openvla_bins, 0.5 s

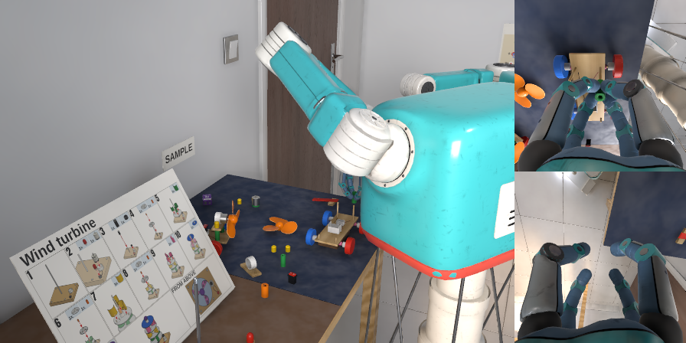R 418 -21 1470, 1 93 36, -46 -32 83, 37, tips 0 -25 123, 25 0 123, 0 25 124, -25 0 123. L 255 59 1405, 1 93 38, 96 -12 26, 7, tips 0 10 123, 10 0 123, 0 -10 123, -10 0 123. Base. Camera 689, -1 -93 -37

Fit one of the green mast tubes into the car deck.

128 128 128 128 128 128 75 128 128 128 128 128 128 128 128 128 128 128 128 128 152 138 128 128 128 0 128 128 128 128 128 128 128 128 128 128 128 128 128 128 128
